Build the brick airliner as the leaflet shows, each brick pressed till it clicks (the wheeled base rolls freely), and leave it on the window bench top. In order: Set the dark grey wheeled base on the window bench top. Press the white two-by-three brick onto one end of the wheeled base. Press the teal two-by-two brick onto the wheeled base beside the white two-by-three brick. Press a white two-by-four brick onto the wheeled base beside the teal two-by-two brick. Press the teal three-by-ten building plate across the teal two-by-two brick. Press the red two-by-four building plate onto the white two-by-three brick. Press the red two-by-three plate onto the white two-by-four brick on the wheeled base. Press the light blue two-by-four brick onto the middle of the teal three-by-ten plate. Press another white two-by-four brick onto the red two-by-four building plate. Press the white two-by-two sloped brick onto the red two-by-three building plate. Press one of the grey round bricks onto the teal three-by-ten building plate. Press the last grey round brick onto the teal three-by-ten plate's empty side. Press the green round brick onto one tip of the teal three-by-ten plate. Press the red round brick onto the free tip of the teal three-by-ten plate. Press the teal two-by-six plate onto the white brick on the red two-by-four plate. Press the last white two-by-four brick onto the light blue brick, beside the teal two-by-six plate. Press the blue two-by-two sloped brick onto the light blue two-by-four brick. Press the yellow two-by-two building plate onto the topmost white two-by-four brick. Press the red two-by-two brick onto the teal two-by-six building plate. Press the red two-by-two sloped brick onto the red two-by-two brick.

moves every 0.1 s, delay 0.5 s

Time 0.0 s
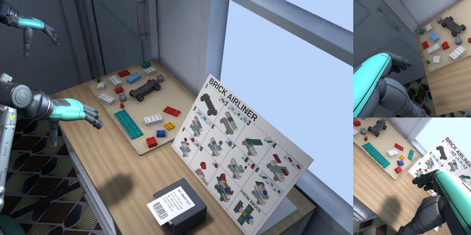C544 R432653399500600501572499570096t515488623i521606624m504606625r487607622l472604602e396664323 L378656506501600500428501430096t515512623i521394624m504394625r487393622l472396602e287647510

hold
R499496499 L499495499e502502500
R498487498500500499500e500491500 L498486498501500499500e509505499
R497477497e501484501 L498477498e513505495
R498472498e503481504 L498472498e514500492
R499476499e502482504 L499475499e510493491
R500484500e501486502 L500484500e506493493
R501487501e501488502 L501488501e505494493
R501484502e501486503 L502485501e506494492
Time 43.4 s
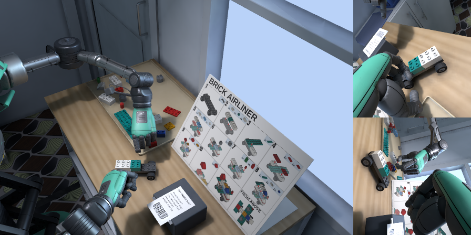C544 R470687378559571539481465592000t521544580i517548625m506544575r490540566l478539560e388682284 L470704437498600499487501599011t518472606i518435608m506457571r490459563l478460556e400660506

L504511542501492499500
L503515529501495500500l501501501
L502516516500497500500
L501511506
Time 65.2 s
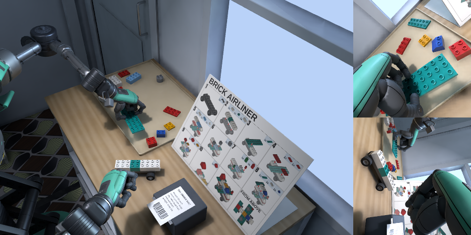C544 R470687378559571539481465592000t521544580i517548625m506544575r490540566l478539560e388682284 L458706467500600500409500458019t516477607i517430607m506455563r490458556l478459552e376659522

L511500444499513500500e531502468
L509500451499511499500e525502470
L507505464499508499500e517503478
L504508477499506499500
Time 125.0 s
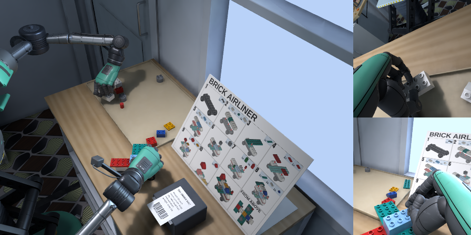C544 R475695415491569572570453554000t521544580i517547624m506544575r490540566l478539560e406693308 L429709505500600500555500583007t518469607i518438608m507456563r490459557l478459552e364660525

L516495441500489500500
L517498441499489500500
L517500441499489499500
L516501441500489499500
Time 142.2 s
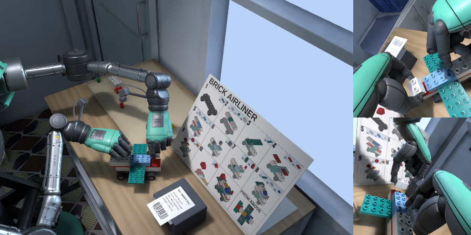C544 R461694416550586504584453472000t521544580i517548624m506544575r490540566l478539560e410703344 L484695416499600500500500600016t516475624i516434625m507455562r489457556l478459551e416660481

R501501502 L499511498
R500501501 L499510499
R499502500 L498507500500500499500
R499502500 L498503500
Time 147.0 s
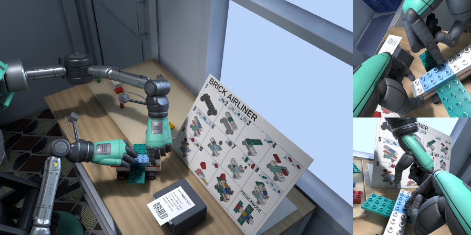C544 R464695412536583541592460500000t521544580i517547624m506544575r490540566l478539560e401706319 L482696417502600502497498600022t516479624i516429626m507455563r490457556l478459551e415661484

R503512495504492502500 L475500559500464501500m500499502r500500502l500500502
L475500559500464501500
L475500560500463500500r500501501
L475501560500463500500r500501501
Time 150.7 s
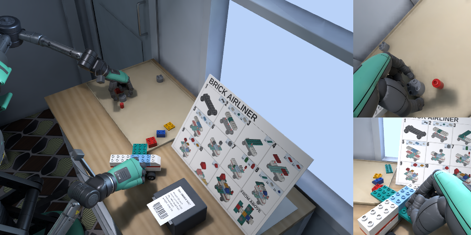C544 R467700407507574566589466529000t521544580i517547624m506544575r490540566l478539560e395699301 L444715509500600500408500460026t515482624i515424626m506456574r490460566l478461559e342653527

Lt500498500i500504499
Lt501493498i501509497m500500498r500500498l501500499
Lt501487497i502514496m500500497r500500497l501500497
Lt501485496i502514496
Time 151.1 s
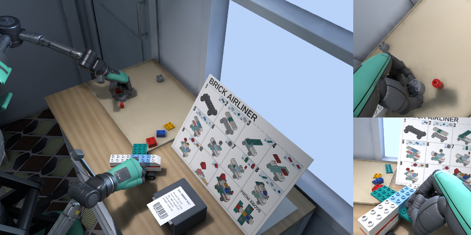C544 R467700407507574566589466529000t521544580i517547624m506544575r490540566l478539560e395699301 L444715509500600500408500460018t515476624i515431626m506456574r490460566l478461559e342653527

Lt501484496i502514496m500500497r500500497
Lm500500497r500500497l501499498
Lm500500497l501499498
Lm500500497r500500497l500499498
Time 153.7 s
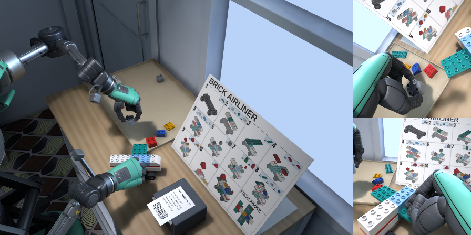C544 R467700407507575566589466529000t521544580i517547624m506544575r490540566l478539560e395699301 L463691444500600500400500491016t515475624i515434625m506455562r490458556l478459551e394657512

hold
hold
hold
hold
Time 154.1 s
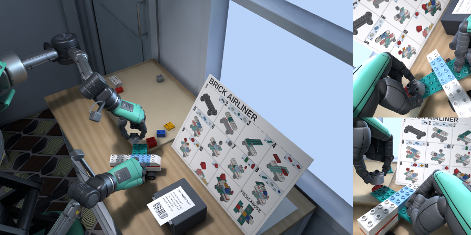C544 R467700407507574566589466529000t521544580i517547624m506544575r490540566l478539560e395699301 L467693428499600500400500499016t515475624i515434625m506455562r490458556l478459551e403658503

L502506500501500501500
R500500499 L503512500501499502500
L502514500
R500501500 L501513500
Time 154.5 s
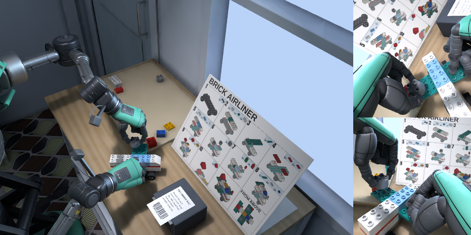C544 R467700407507574566589466529000t521544580i517547624m506544575r490540566l478539560e395699301 L467693428500600499400500499016t515475624i515434625m506455562r490458556l478459551e402658503

L500509500
R499501500 L500505500
hold
R500501500 L500501500
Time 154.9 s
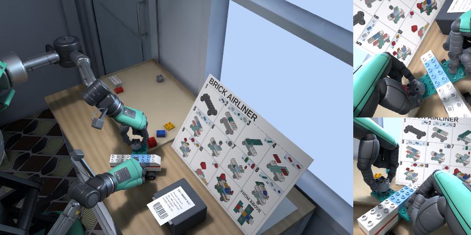C544 R467701407507574566589466529000t521544580i517547624m506544575r490540566l478539560e395699301 L468697428499600500400499498016t515475624i515434625m506455562r490458556l478459551e403659502

R500502500 L499501500
L499501500
L500501499
R500501500
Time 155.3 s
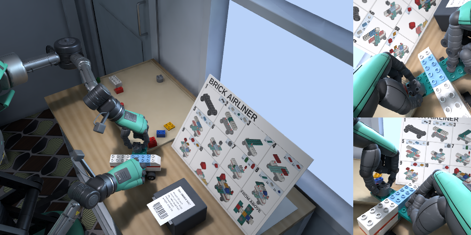C544 R467701407507574566589466529000t521544580i517547624m506544575r490540566l478539560e394699301 L468700428499600500400499498016t515475624i515434625m506455562r490458556l478459551e403661503

R500502500 L500500500
L499500501
R499501500
R499501500 L500501500
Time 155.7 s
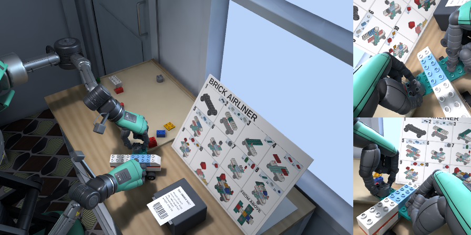C544 R467702407507574566589466529000t521544580i517547624m506544575r490540566l478539560e394699301 L468701427499600500400499498016t515475624i515434625m506455562r490458556l478459551e403661503

hold
hold
hold
R500503500 Lt502479494i503520494r499499500
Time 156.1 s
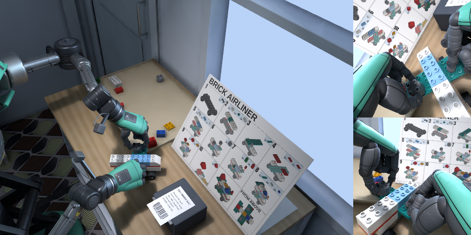C544 R467702407507574566589466529000t521544580i517547624m506544575r490540566l478539560e394699301 L468701428499600500400499498016t515475624i515434625m506455562r490458556l478459551e403661503

R500505500 Lt502477493i503521493
R500507500 L500504500i504522493
R500507500 L500508500
R500509500 L500511501t503477493
R501511500i500502501 L500513501
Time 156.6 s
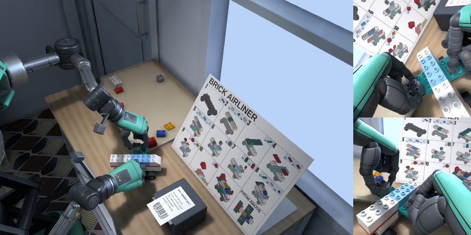C544 R467703407507574566589466529000t521544580i517547624m506544575r490540566l478539560e394699301 L468701428499600500400499498016t515475624i515434625m506455562r490458556l478459551e403661503

R501512500 L501512500
R502511501 L501510500
R502506501 L500505500
R502500502 L500500500
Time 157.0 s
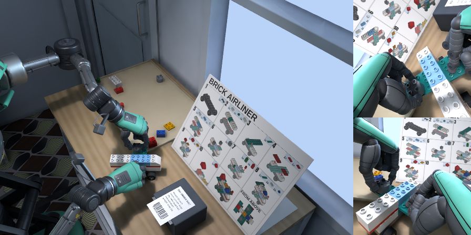C544 R466704407507574567589465529000t521544580i517547624m506544575r490540566l478539560e393700301 L468702427499600500400499498015t515474624i516434625m506455562r490457556l478459551e403662503

R502496502i499500500 L501499500
R501493501
hold
R499496500i500499500
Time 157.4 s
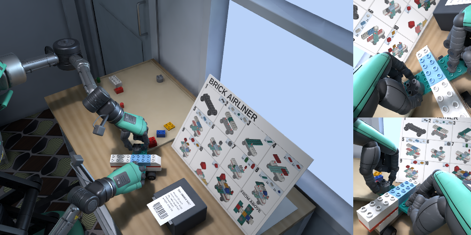C544 R466704407508574567589464529000t521544580i518549625m506544575r490540566l478539560e393700300 L468702428500600500400500498015t515474624i516434625m506455562r489457556l478459551e403662503

hold
hold
hold
hold
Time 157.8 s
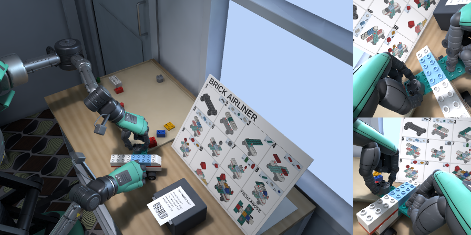C544 R467702407507574566589466529000t521544580i517549625m506544575r490540566l478539560e394699301 L468702428499600500400499498015t515474624i516434625m506455562r489457556l478459551e403662503

hold
L499501499
hold
hold
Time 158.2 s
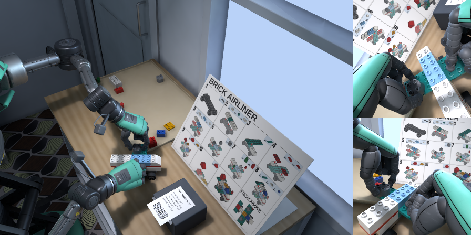C544 R467702407507574566589466529000t521544580i517548624m506544575r490540566l478539560e394699301 L468702428499600500400499498015t515474624i516434626m506455562r489457556l478459551e403662503

hold
hold
Lt501481495i502520494
Lt501492498i501509498
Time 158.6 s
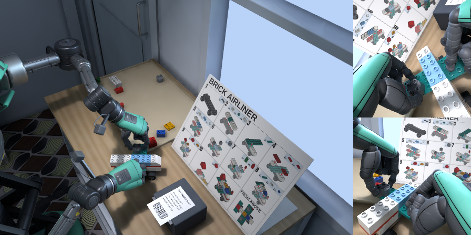C544 R467702407507574566589466529000t521544580i517548624m506544575r490540566l478539560e394699301 L468702428499600500400499498015t515474624i516434626m506455562r489457556l478459551e403662503

Lt500501500i500499500
hold
Lt500501500i500498500
Lt500502500i500498500
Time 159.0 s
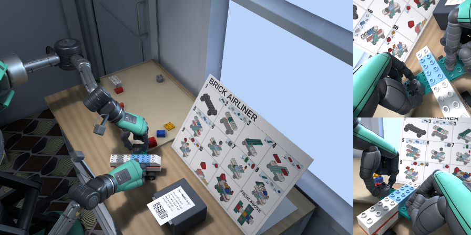C544 R467702407507574566589466529000t521544580i517548624m506544575r490540566l478539560e394699301 L468702428499600500400499498015t515474624i516434625m506455562r489457556l478459551e403662503

Lt501504500i501494500m500500501
Lt500506500i500491500m500501505r500500503l500501501
Lt500504500i500490500m500502507r500501504l501502505
Li500492500m500501508r501504505l501501504
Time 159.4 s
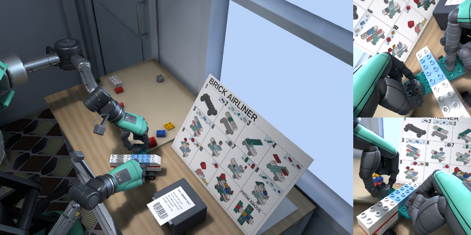C544 R467702407507574566589466529000t521544580i517548624m506544575r490540566l478539560e394699301 L468702427499600500400499498018t515476624i516433625m506455562r489457556l478459551e403662502

Li500495500m500500506r500502506l501501503
R500491503498502499500 L500500500i500498500m500500505r500500504l501501505
R499481506495504497500 L500499500m500500503r500499503
R498478515490507492500 L500491502i500501500r500500502
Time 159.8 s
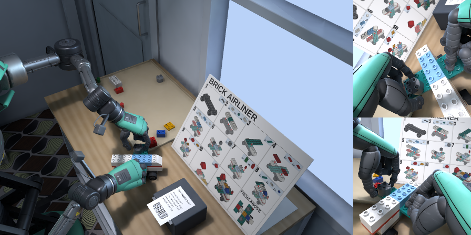C544 R467702407507574566589466529000t521544580i517548624m506544575r490540566l478539560e394699301 L468702427499600500400499498025t515481624i516426625m506456565r490457557l478459551e403662502

R498483523484510487500 L501482506500499500500i500502500e499490502
R497490530480513484500e527504542 L503482522500495500500i500504500r500501501e492489510
R497494532478515482500 L505490540500490500500r500500501e483493518
R497498532478515483500 L506497554500486500500r500500501
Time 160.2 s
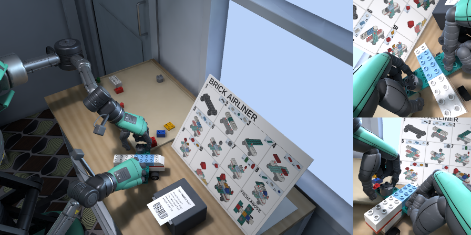C544 R467700408508576565590466528000t521544580i517548624m506544575r490540566l478539560e395699301 L468702427499600500400499498028t515482624i515420625m506457573r490459564l479461557e403662502

R497499530480513484500 L507499560500485500500
R497502523484510487500 L507500562500484500500
R498503516488508491500 L507499561501484500500
R499502509493505495500 L507499561501485500500e478496515
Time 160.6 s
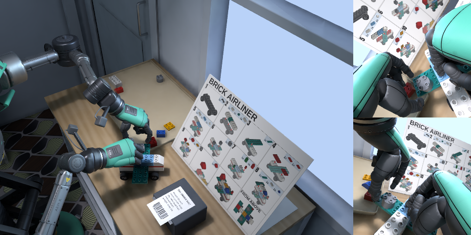C544 R467694417532585543586456524000t521544580i517548625m506544575r490540566l478539560e403701313 L469696433499600500400499494027t515482624i515423625m506457574r490460565l479461559e402659504

L507499561501485499500e479495513
L507500561500484499500e481497511
L507499561500484500500
L507500562501485500500
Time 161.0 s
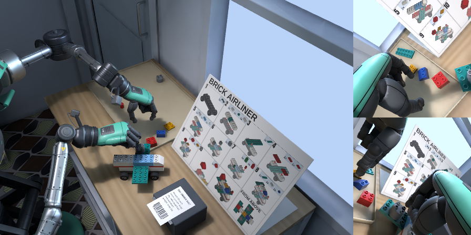C544 R466695427555583510580444523000t521544580i517548625m506544575r490540566l478539560e412700336 L472696462499600500405499469027t515482624i515424625m506457574r490460566l479461559e389659515

R500500500 L508499562501485500500
L508500561501484499500
L507501561501484499500
L507504561501485500500e499498500
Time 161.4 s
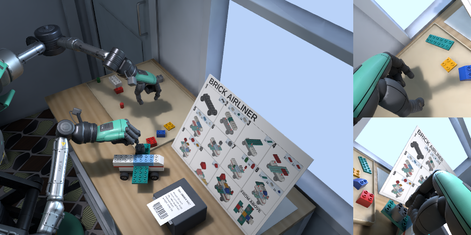C544 R466695428557582507579443523000t521544580i517548625m506544575r490540566l478539560e412700338 L475696488499600499414499448027t515482624i515424625m506457574r490460566l479461560e381657520

L507507560501485500500
L507513554501486499500
L506520547501488499500
L504522532501492500500
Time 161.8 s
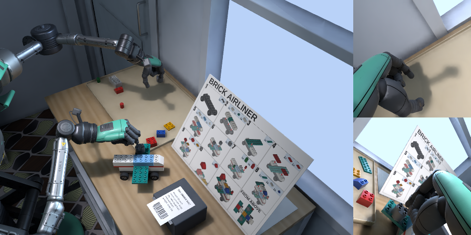C544 R466695428557582508579443523000t521544580i517548625m506544575r490540566l478539560e412700338 L478696514500600500428500430027t515482624i515424625m506457574r490460566l479461560e378658521

L502521517501495500500
L501515505
L501506501
hold
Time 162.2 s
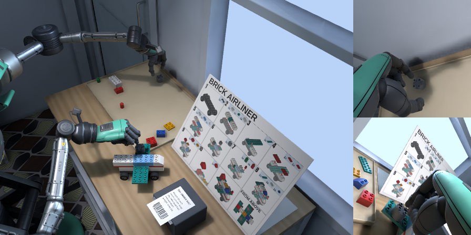C544 R466695428557582508579443523000t521544580i517548625m506544575r490540566l478539560e412700338 L480701537500600500443500418027t515482624i515424625m506457574r490460566l479461560e380658520

hold
L500508498
L500516498
L501519499500500499500
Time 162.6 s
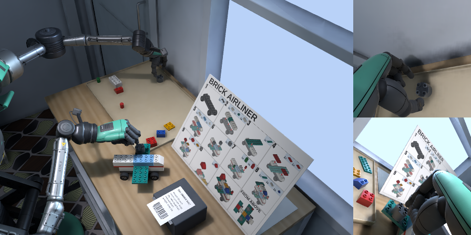C544 R466695428557582508579443523000t521544580i517548625m506544575r490540566l478539560e412700338 L481707542500600500447500415027t515482624i515424625m506457574r490460566l479461560e382660519

L501515500
L500509499
hold
hold
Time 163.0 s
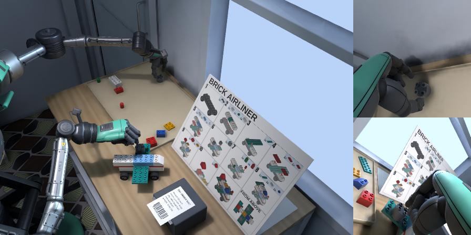C544 R466695428557582508579443523000t521544580i517548625m506544575r490540566l478539560e412700338 L481711542499600501447500415027t515482624i515424625m506457574r490460566l479461560e382661519

hold
hold
Lt500498500i500502500
Lt500496500i500504500
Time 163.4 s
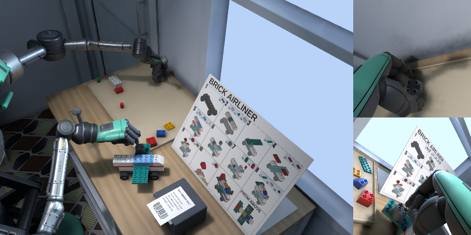C544 R466695428557582508579443523000t521544580i517548625m506544575r490540566l478539560e412700338 L482715541500600501447501415027t515482624i515424625m506457574r490460566l479461560e382662519

Li500504500
Lt500496500i500504500
Lt500497500i500504500
Lt500497500i500504500
Lt500496500i500504500
Li500504500
Lt500501500i499500500
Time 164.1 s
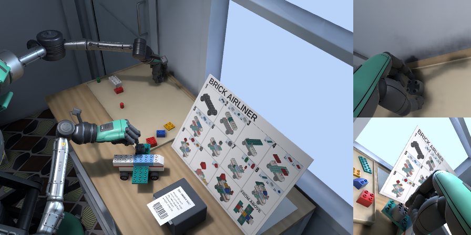C544 R466695428557582508579443523000t521544580i517548625m506544575r490540566l478539560e412700338 L481715541500600501447501415022t515479624i515428625m506457574r490460566l479461560e382662519

Lt500496499i500505499r500500499
Lt500490498i501510498m500500497r500500497l500500498
Lt501486496i502514496l501500497
Lm500500497r500500497
Lt501486496i502514496m500500497r500500497l501499497
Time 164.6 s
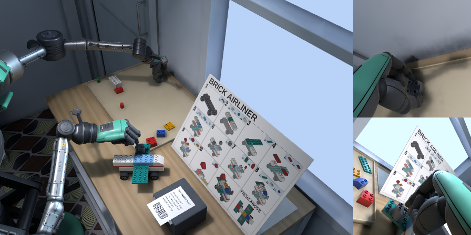C544 R466695428557582508579443523000t521544580i517548625m506544575r490540566l478539560e412700338 L481715541500600501447501415016t515476624i515431626m506457574r490460566l479461560e382662519

Lt501486497m500500497r500500497
Lm500500497r500500497l500500498
L500499500m500500497r500500497l500500498
hold
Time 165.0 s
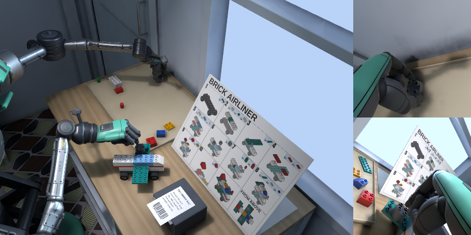C544 R466695428557582508579443523000t521544580i517548625m506544575r490540566l478539560e412700338 L481715541500600501447501415015t515475624i515433625m507457572r490460564l479461558e382662519

L500497499m500500497r500499497l500499498
L500489495499503500500
L500481489499507500500
L500481474500517500500m500499498r499499499l500499499e490491506
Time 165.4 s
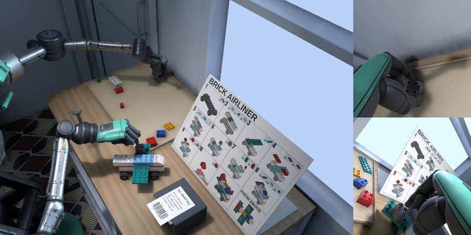C544 R466695428557582508579443523000t521544580i517548625m506544575r490540566l478539560e412700338 L481715541500600501447501415015t515475624i516433625m507457568r490460561l479461555e382662519

L500485458500527500500
L499489448500533500500
L499491445500536500500m500499499r500499499l500499499
L500492444499538500500
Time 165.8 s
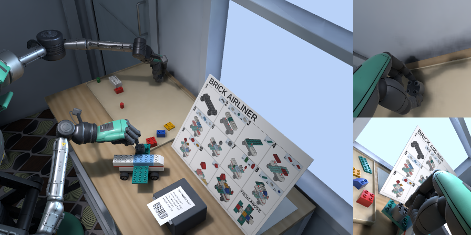C544 R466695428557582508579443523000t521544580i517548625m506544575r490540566l478539560e412700338 L482713541500600500446500416015t515475624i516433625m507457565r490459557l479460553e382662519

L500492445499538500500
L499491445499537500500
L498491445499537500500e505498498
L499492445499538500500e512498495
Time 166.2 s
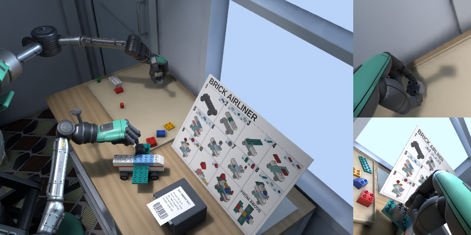C544 R466695428557582508579443523000t521544580i517548625m506544575r490540566l478539560e412700338 L482706522500600501417501444015t515475624i515433625m507456563r490458557l478459552e375659522

L500491445499538500500e516500493
L500491445499538500500e521502490
L500491443499538500500
L502490442499537500500
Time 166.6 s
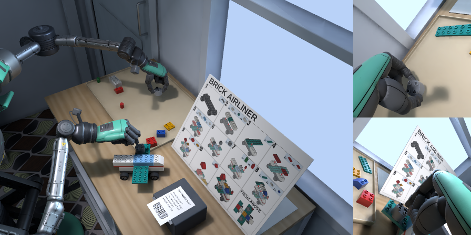C544 R466695428557582508579443523000t521544580i517548625m506544575r490540566l478539560e412700338 L482703502500600501401501488015t515475624i516433625m507455563r490458556l478458551e375659522

L502490441500537500500
L502490441500537500500
L502490442499537500500
L501491445499537500500e538498462
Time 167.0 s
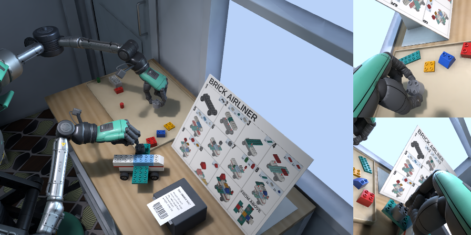C544 R466695428557582508579443523000t521544580i517548625m506544575r490540566l478539560e412700338 L481699476500600500412500548015t515475624i515433625m507455562r490458556l478458551e384659518

L498492448500537500500e535495459
L495494452500537500500e531496457
L492494455499537500500e528496455
L489496459500537500500
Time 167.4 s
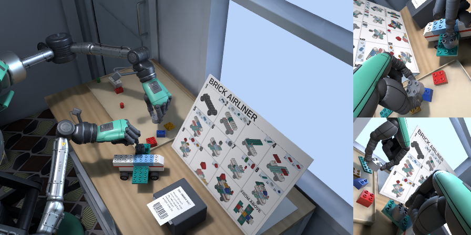C544 R466695428557582508579443523000t521544580i517548625m506544575r490540566l478539560e412700338 L482696452500600500449500586015t515475624i515433625m507455562r490458556l478458551e400661506

L487496462500537499500
L486497464500537499500
L485498467500536500500
L484500470500534500500
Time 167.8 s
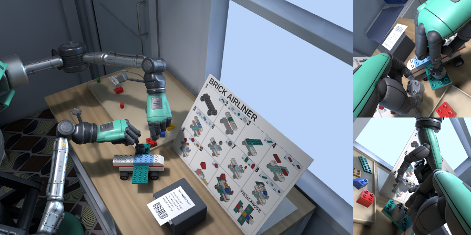C544 R466695428557582508579443523000t521544580i517548625m506544575r490540566l478539560e412700338 L482693432500600500494500600015t515475624i515433625m507455562r490458556l478458551e410660493

L485503474500531500500
L488506481500523500500
L492508488500515500500
L496506495500508500500
